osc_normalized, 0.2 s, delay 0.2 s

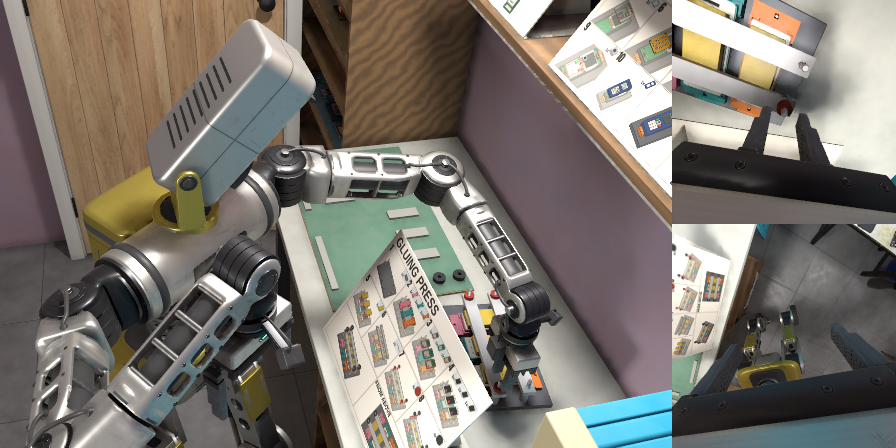R 307 -150 419, 0 0 -100, 0 -100 0, 110. L 512 332 94, 0 0 -100, 78 -63 0, 32. Base. Camera 710 -574 1211, -42 62 -66, 80 60 5

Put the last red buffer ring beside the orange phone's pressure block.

[0.000, 0.000, 0.000, 0.000, 0.000, 0.000, -1.00, -0.146, 0.078, 0.276, 0.000, 0.000, 0.000, 0.42, 0.000, 0.000, 0.000]
